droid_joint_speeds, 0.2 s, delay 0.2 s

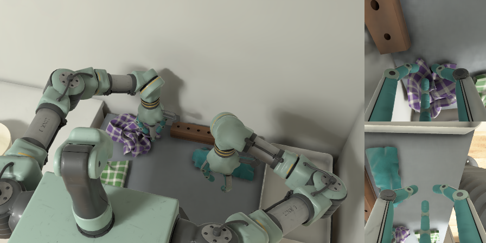R joints 65 42 -70 119 119 -125 -34, 421 -187 99, 0 0 -100, -87 49 0, 36, tips 0 -26 146, 23 13 147, -22 13 147. L joints 89 10 -118 61 -98 76 -132, 598 80 32, 0 0 -100, -94 -34 0, 31, tips 0 23 147, 20 -12 147, -21 -12 147. Torso joints 385. Camera -302 -239 1205, 63 15 -76, 24 -97 0

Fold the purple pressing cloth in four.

[0.00, 0.00, 0.00, 0.00, 0.00, 0.00, 0.00, 0.75, 0.000, 0.000, 0.000, 0.000, 0.000, 0.000, 0.000, 0.000, 0.000, -0.04, -0.01, 0.00, -0.03, -0.01, -0.03, 0.00, 0.78, 0.000, 0.000, 0.000, 0.000, 0.000, 0.000, 0.000, 0.000, 0.000, 0.000]
